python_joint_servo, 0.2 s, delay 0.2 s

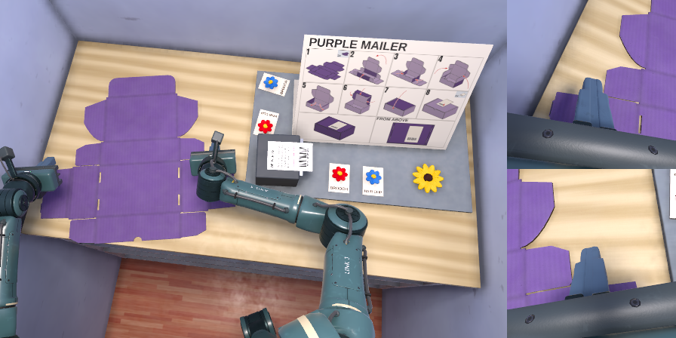R joints 44 33 -65 89 9 -72 78, 591 -223 30, 67 -25 -70, -35 -94 0, 0. L joints 49 20 -40 61 40 -51 1, 704 181 78, 65 -23 -72, -35 -94 -1, 0. Torso joints 463. Base. Camera 193 -166 1026, 29 -12 -95, -40 -91 -1
right.servo_j([0.773, 0.584, -1.143, 1.554, 0.153, -1.257, 1.364])
right.gripper.move(0.000)
left.servo_j([0.861, 0.353, -0.693, 1.064, 0.700, -0.899, 0.015])
left.gripper.move(0.000)
torso.move(0.463)
base.move(0.000, 0.000, 0.000)

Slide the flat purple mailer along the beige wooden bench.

right.servo_j([0.773, 0.586, -1.142, 1.557, 0.154, -1.257, 1.364])
left.servo_j([0.913, 0.232, -0.697, 0.753, 0.749, -0.711, -0.138])
